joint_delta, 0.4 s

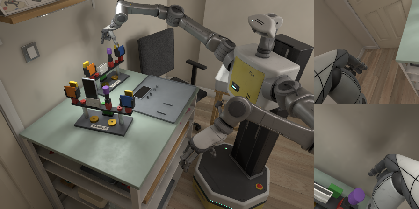R joints 105 82 -105 49 -92 69 -137, 688 -670 283, 1 -1 -100, 59 -81 2, 73, tips 9 -10 133, 16 112 134, 6 47 80, -11 44 71. L joints 66 86 -48 126 73 -76 60, 604 338 233, 0 0 -100, -100 0 0, 104, tips 9 10 133, 25 -112 135, 6 -113 135, -11 -113 131. Torso joints 624. Base. Camera 936 763 872, -30 -73 -61, -93 38 0

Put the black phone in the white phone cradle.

R564456422546437670826487t502509501i500490501m500500500r500500500 L499500499501498501501500 T501 B500500500
